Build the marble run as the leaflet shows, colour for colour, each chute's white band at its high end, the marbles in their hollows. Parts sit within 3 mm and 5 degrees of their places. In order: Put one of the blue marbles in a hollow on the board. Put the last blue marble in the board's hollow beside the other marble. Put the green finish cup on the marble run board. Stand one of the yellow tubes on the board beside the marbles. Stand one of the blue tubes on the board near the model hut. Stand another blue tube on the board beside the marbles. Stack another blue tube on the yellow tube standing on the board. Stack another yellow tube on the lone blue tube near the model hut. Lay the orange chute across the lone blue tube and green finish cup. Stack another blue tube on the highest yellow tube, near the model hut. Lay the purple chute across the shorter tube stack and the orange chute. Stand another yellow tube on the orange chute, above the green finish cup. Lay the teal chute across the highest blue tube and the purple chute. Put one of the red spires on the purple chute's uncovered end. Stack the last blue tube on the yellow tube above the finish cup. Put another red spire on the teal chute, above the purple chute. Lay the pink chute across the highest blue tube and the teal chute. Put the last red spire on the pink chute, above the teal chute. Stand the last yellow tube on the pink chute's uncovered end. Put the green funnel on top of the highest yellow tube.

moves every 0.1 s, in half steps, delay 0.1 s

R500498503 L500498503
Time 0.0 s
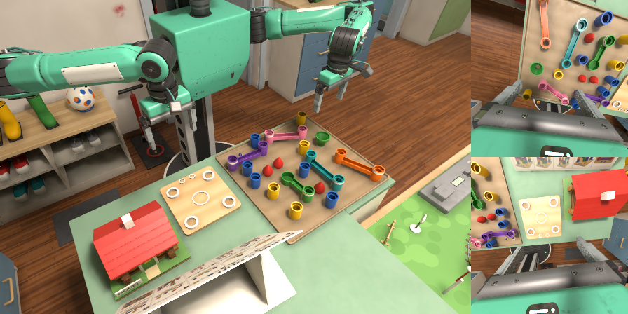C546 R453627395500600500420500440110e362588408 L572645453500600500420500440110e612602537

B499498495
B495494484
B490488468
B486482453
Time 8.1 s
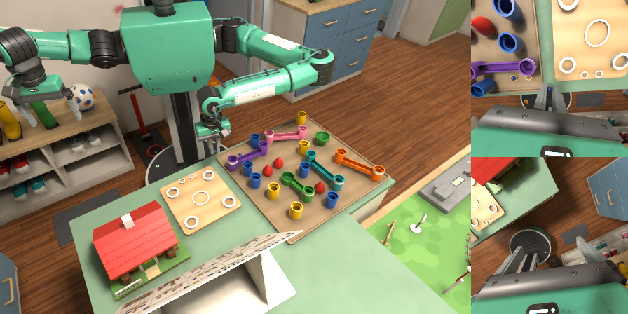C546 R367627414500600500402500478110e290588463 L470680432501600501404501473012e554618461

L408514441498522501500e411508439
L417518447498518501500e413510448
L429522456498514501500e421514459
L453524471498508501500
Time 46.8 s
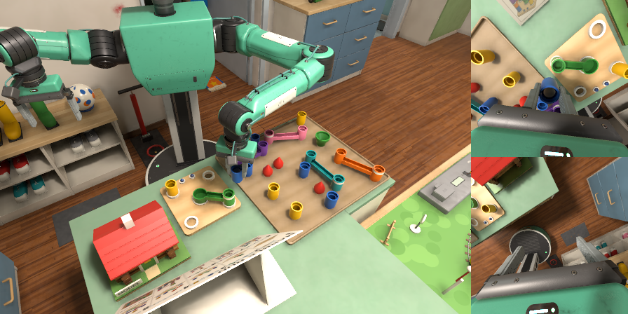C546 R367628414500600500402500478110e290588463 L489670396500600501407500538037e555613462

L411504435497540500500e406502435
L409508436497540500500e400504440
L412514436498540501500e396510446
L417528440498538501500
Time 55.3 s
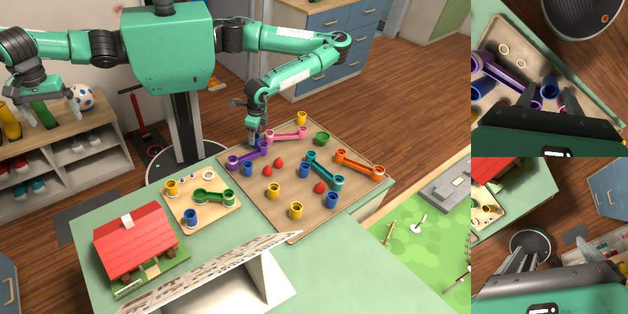C546 R367627414500600500402500478110e290588463 L512693463500600500542500591057e589622513

L501522502498500501470
L500508503
hold
hold
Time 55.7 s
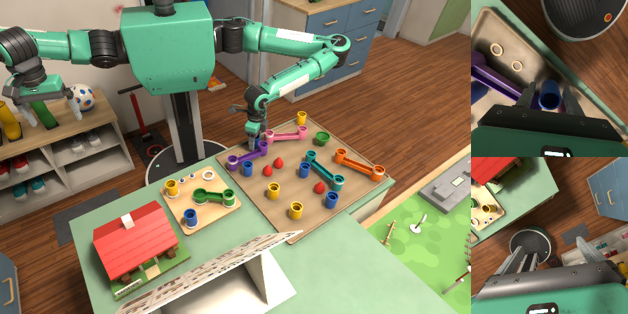C546 R367627414500600500402500478110e290588463 L513698463500600500542500591049e589625513

hold
L500500500
hold
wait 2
L500482503
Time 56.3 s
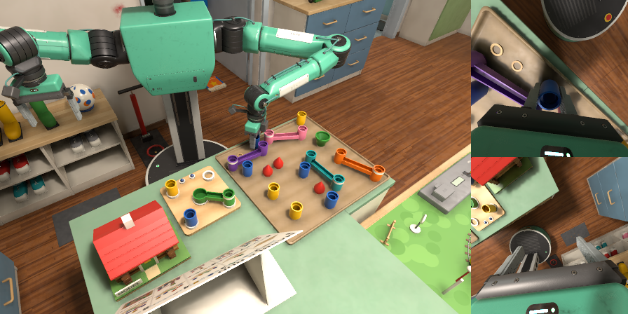C546 R367627414500600500402500478110e290588463 L513698463500600500542500591037e589625513

L497462500
L486436488500494500500
L471422474500486500500
L454424459500478500500e477468427
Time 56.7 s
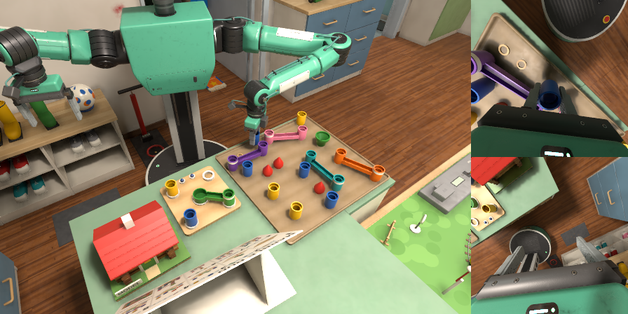C546 R367627414500600500402500478110e290588463 L511688461500600499539501592037e588621509

Re502496499 L443434448500470500500e464466409
L434446439500468500500
L430456437500468500500
L428468434500468500500
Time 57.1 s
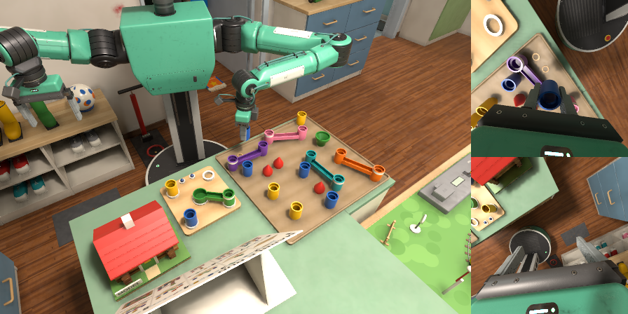C546 R367627414500600500402500478110e290587463 L498675449500600500519500598037e579615490

L425478434500468500500
L424490432498466501500e432490413
L425498431498466501500e430494420
L428514434498468501500e430506427
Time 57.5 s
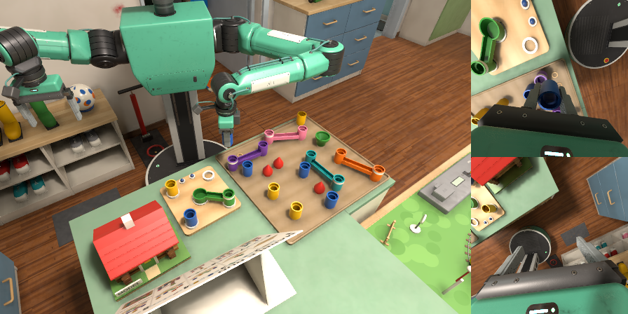C546 R367628414500600500402500478110e290588463 L482672435500600500494500600037e565613471

L433528438497470500500e431514435
L449546453497478500500e447526453
L467554470498486501500e466528471
L485546486e481528484
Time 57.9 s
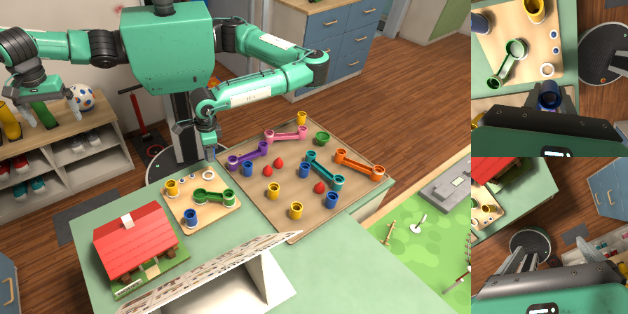C546 R367628414500600500402500478110e290588463 L469679423501600500476500597037e553617460

L498530497498498501500e492520493
L501514502
hold
hold
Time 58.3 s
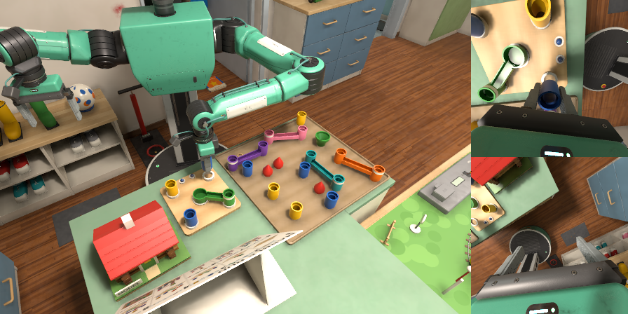C546 R367627414500600500402500478110e290588463 L468685421500600500474500596037e553620460

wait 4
L504498502
hold
hold
L500498503
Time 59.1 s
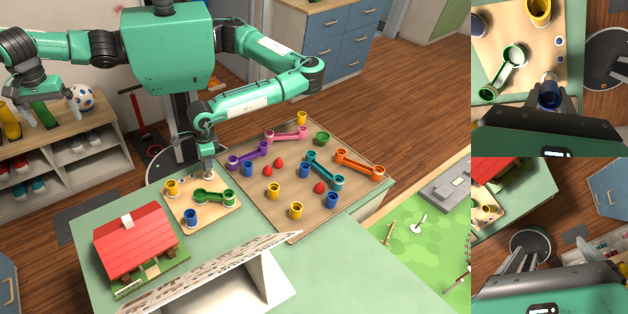C546 R367627414500600500402500478110e290588463 L468685422500600500474500597037e553620460

L500500503
L500510503
L502522503
L502528503
L501526502
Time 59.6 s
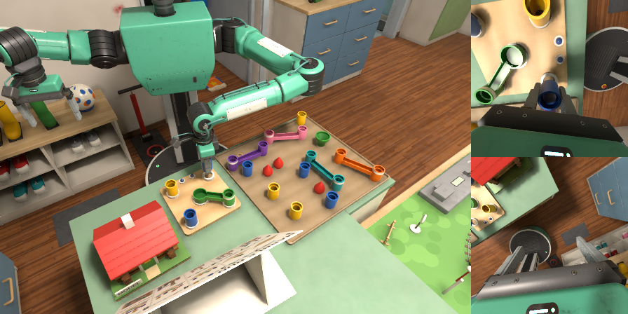C546 R367627414500600500402500478110e290588463 L468688422500600500474500597037e553622460

L501518502
L501510502
hold
hold
